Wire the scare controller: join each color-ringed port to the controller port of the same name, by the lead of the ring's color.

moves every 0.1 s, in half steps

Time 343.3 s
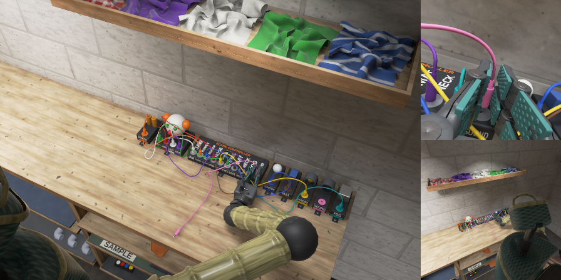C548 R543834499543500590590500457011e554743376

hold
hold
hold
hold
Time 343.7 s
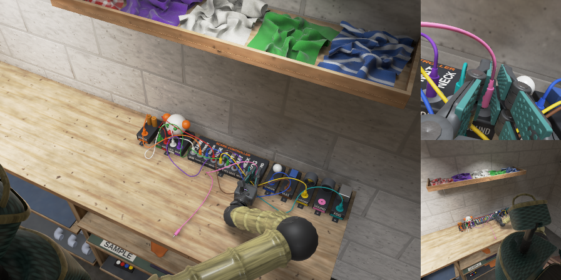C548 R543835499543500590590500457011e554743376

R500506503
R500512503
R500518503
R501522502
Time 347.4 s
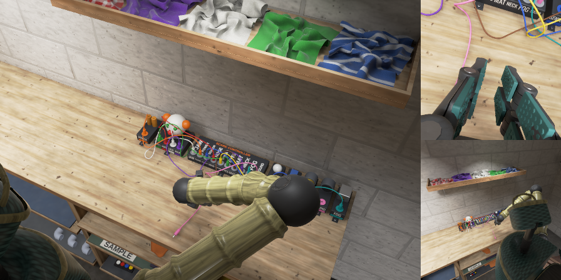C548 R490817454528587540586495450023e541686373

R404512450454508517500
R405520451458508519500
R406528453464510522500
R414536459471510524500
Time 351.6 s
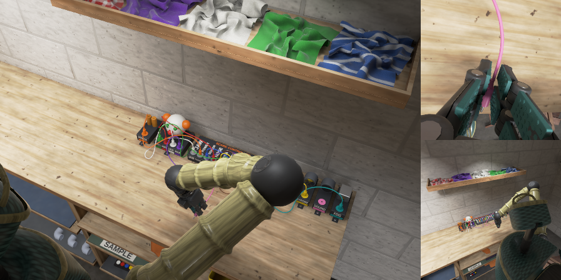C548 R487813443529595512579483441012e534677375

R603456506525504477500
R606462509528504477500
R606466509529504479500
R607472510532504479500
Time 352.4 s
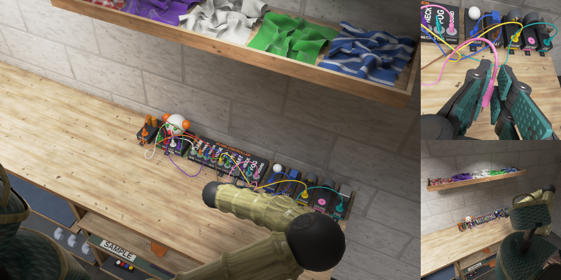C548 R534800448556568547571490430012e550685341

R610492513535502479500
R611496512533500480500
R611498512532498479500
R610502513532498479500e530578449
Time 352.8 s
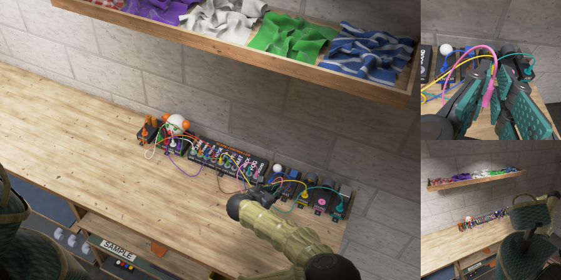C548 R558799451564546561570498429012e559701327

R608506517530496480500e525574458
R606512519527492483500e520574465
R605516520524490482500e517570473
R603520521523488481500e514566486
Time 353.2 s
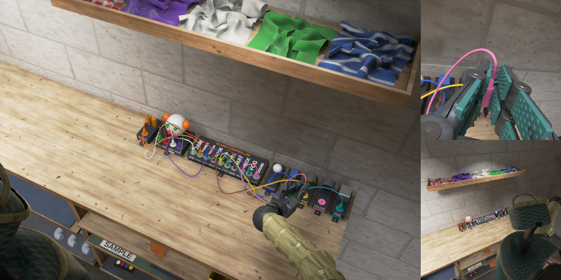C548 R581801456565524572573503432012e564716320

R601526525522484482500e511558501
R595536530517478483500e508548516
R585544534513474484500e505538537
R565556535510472487500e501526561
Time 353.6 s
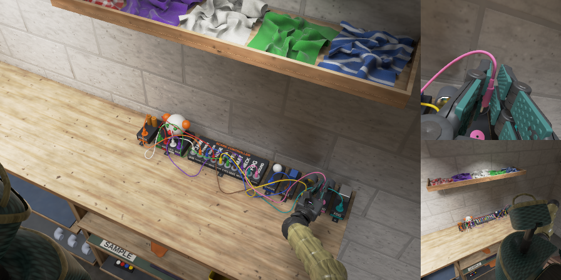C548 R604810464553504584584502447012e565727328

R545568536507472489500e500534575
R524576526503480495500e499540574
R509578511e497540562
R499560498e496526539
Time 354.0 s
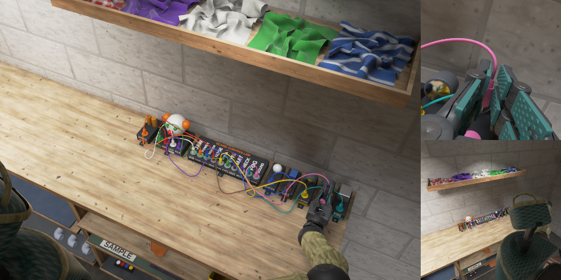C548 R609824469543500590590500457012e565733339

R492536491499500498500
R491514489
R495504494500500500500
hold
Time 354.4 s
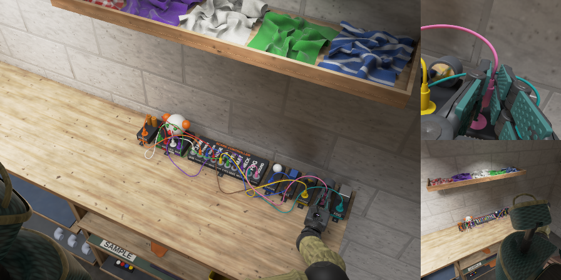C548 R608829467543500590590500457012e565735341

hold
R498506501
R497514503
R497520503
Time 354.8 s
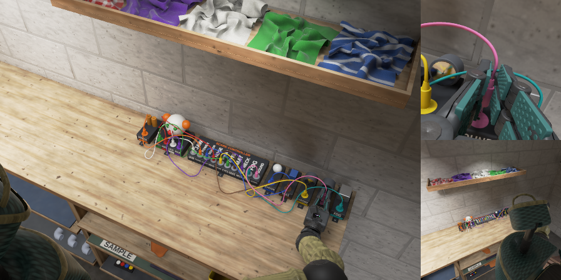C548 R608831467543500590590500457012e565736343

R497520503
R498518501
R497514500
hold
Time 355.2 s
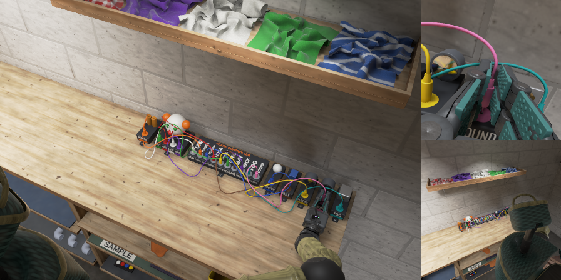C548 R608833468543499590590500457012e564738345

R500514500
hold
hold
R501516502
R501518502
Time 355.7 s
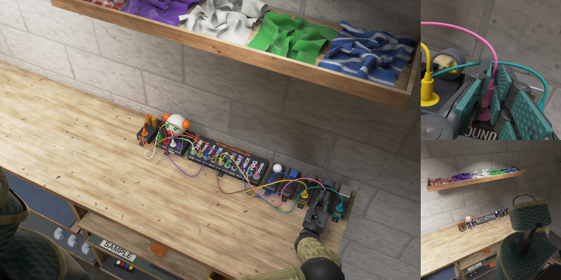C548 R608833467543499590590500457012e564738345

hold
hold
R501512502
R501504502
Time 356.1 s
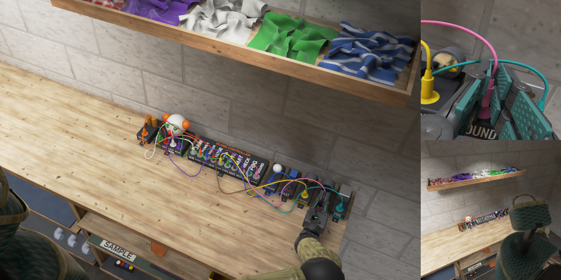C548 R608834467543500590590500457012e564739345

R500486503
R498470501
R498464501
R496476501
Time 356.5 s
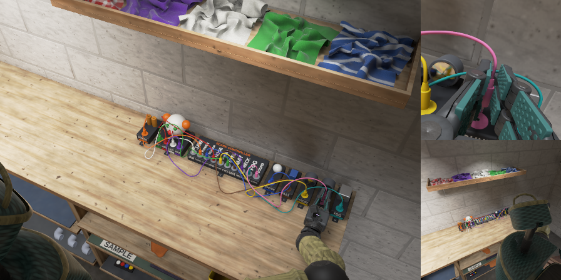C548 R608829468543500590590500457012e565736342

hold
hold
hold
hold
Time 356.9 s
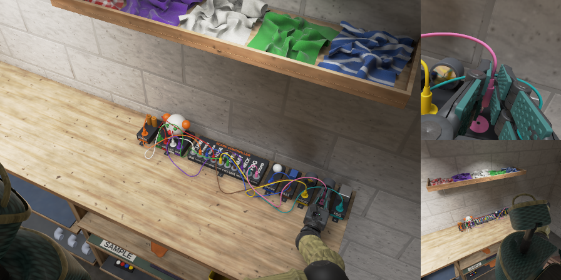C548 R608828468543500590590500457012e565735341

hold
hold
R500500500
hold
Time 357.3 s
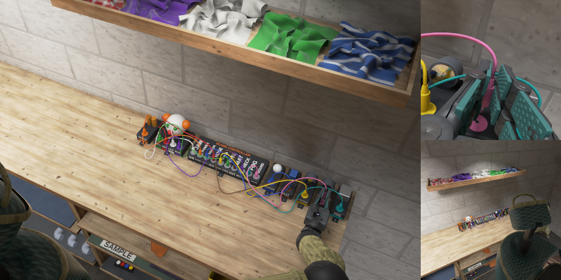C548 R608829468543500590590500457012e565736341

R497498500
hold
hold
R500506500
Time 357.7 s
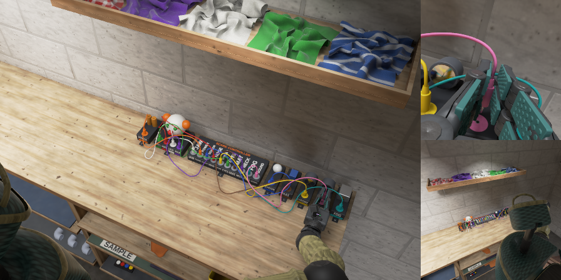C548 R608829468543500590590500457012e565736341

R500514500
R498522501
R497524503
R498520501
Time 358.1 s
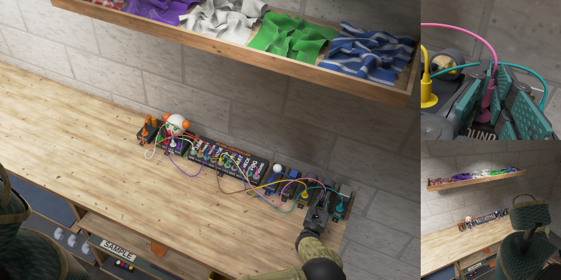C548 R608833468543499590590500457012e564738344

R497516500
hold
R501512502
hold
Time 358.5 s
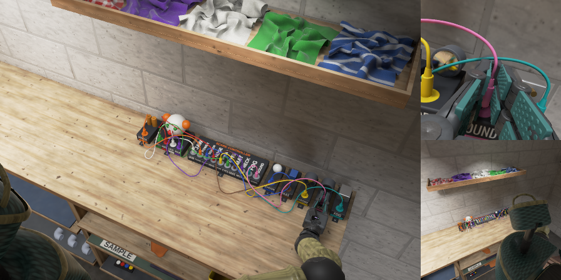C548 R608835468543500590590500457012e564739345

hold
R501508502
R501514502
R501520502
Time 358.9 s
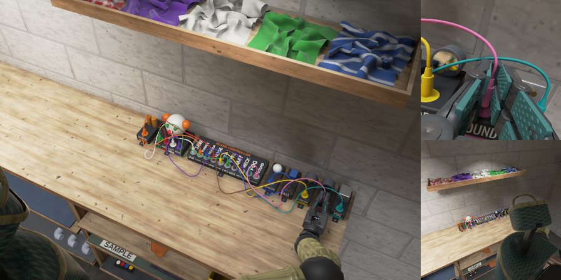C548 R608835467543499590590500457012e564739346

R501528502
R501530502
R501532502
hold
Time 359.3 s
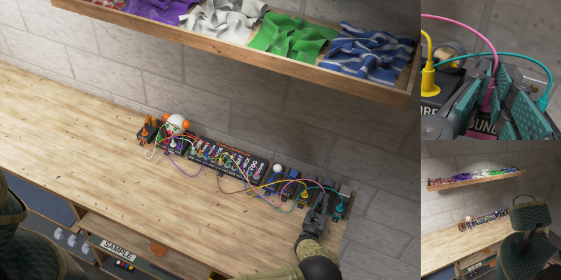C548 R608837467543497590590500457012e564741347

R503524503
hold
hold
R503518503
R503510503
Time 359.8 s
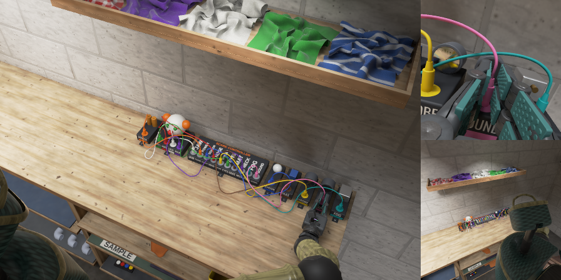C548 R608837467543497590590500457012e564741347

R503502503
R500496503
hold
R500496503
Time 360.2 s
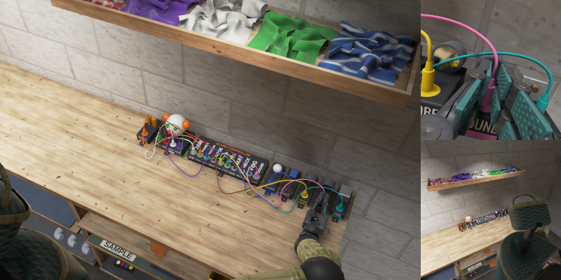C548 R608837467543499590590500457012e564740346

hold
hold
R500496503500500500510
hold
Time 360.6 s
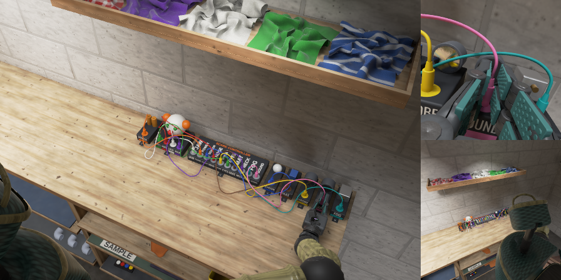C548 R608837467543499590590500457014e564740346

hold
hold
R496498495
R493496485
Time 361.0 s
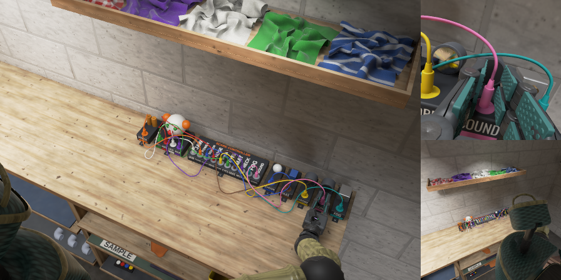C548 R608836467543500590590500457022e564740346

R486492470
R476486452500502503503
R473472442499504508514
R474452441502508519500
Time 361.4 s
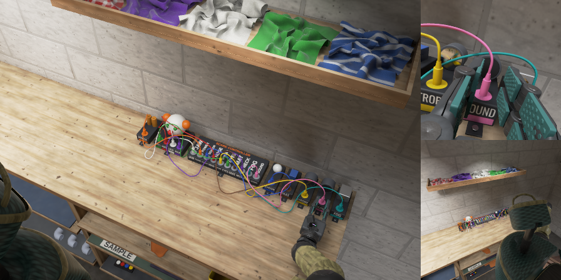C548 R604833458545501589589503455036e566737333

R478440443504510527510
R482438447508508535500
R485440450512506539508
R487450456513502541500
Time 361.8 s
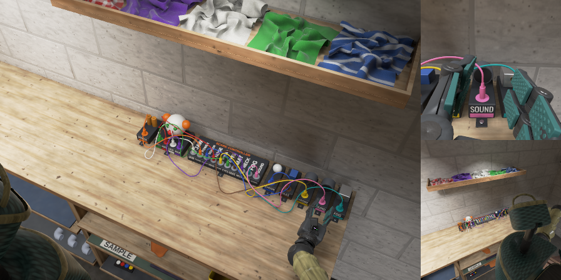C548 R600820446550509586582527450053e565739304

R491456461515500540507
R492460462515496540500e466588377
R491460461515494540500e460588388
R491460461512492534500e458576405
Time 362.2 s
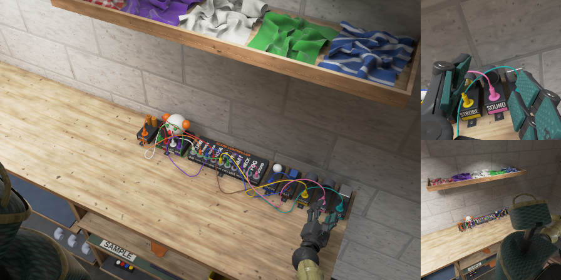C548 R598811438545515588570556456060e559756277

R492464462504490520500e463556427
R492466465498490510500e471524443
R490468466495488507500e477504454
R491468471494488502500e483488460
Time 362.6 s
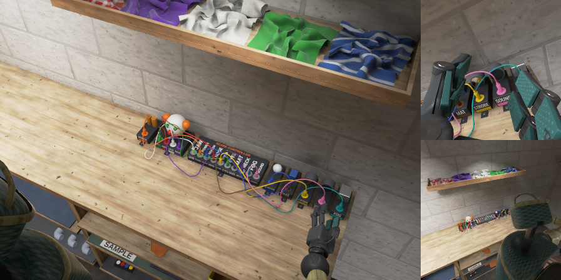C548 R598805430536520591566564461060e552762263

R491476479491492495500e492476478
R491486486488494489500e497472487
R491488489487494487500e499468493
R493488488487494487500e498472491
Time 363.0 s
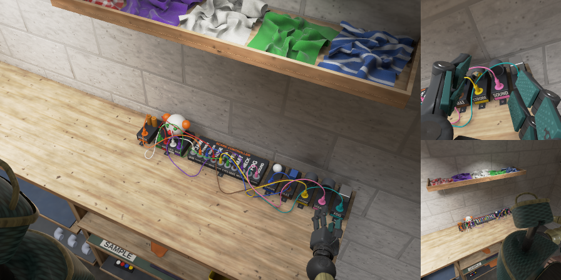C548 R597801425532525591571557459060e551754260

R493488488487494487500e498472491
R495490488487496485500e500470497
R497492490486496483500e502468499
R495494491486496483500e502472499
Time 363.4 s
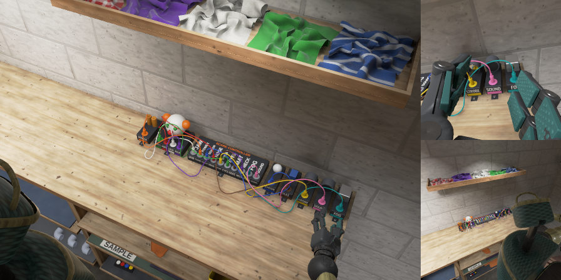C548 R596800422531531590579544457060e551746259

R497494490486496483500
R497494487481494480500e497470500
R496496485477494475500
R496496485477494472500
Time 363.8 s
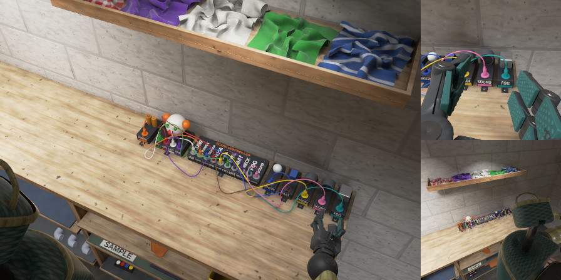C548 R596799419534539586587522456060e551736258

R497500487477494472500e500474503
R498500488478496477500
R498500491485498481500
R499502496491498489500
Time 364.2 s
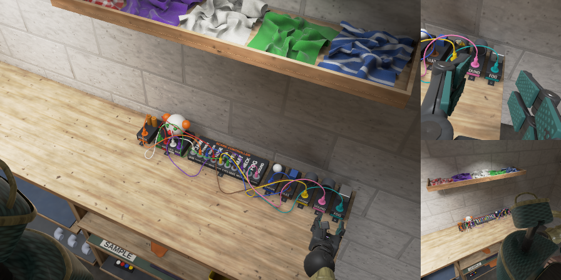C548 R595798417538545581590502457060e551733258

R500504497
hold
hold
hold
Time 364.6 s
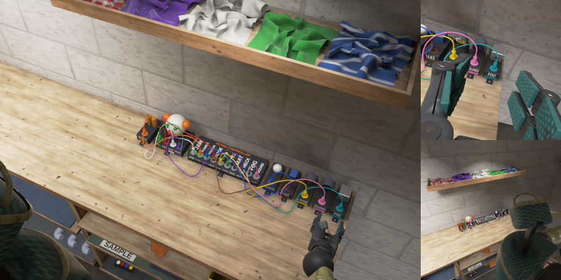C548 R595798417538545581590500457060e551733259

hold
hold
R503502500
hold
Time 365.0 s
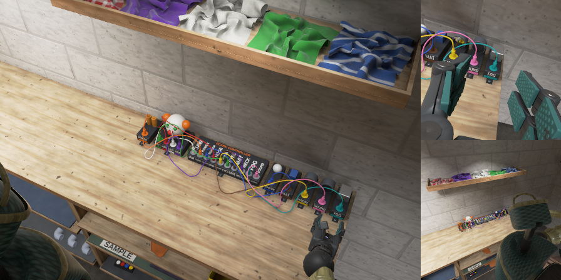C548 R595799417538545581590500457060e551733259

hold
hold
hold
hold
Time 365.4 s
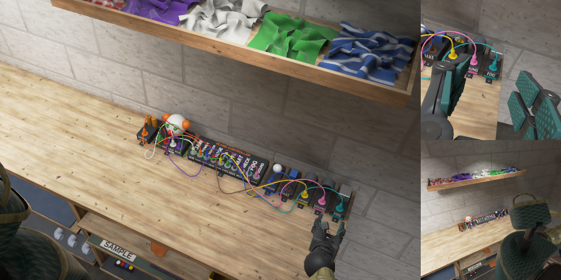C548 R596799417538545581590500457061e551733259

hold
hold
hold
hold
